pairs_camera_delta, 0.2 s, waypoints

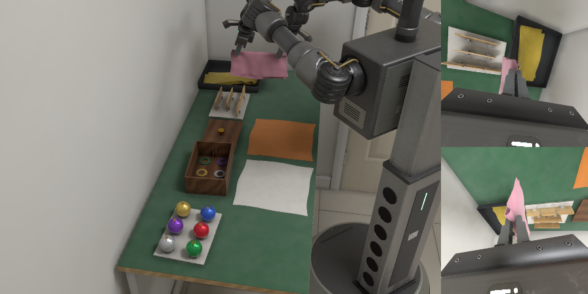R 251 -397 1983, -23 58 78, -20 76 -62, 10. L 74 -415 2017, -23 58 78, 20 -76 62, 3. Base. Camera 1120, -4 -79 -61

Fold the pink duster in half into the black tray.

R: position x=-1 y=+0 z=+3 rotation rx=-0.5 ry=+0.2 rz=+0.3 grip=-3 | L: position x=-1 y=+1 z=+4 rotation rx=-0.5 ry=+0.1 rz=+0.4 grip=+3 | base forward=+99 left=+0 turn_left=+0.0
